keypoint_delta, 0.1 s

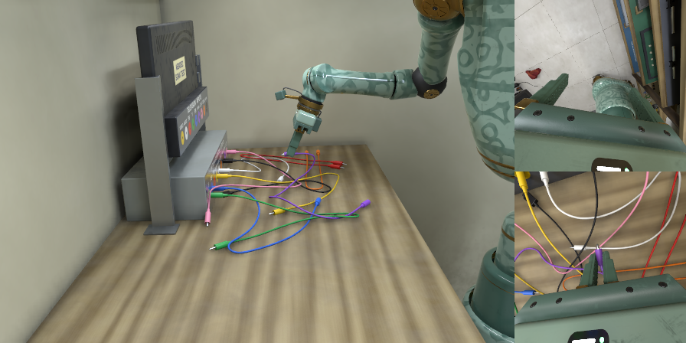R 76 377 1344, -39 92 1, 5 0 100, 11. L 505 345 509, 0 100 0, -77 0 64, 110. Base. Camera 1230, -1 31 95, 100 5 0

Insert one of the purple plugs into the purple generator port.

R444507535500501513499501492 L500500500 B500500500
